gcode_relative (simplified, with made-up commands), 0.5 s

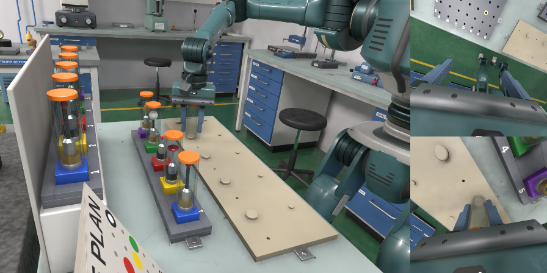R 428 -336 896, -1 0 -100, 86 -50 -1, 34. L 370 251 1159, 0 0 -100, 0 -100 0, 110. Base. Camera 794 304 1213, -49 -76 -42, -86 51 8

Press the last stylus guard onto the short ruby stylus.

T1 G91 G1 X16.7 Y14.3 Z78.2 A0.0 B0.0 C0.0 S29.7
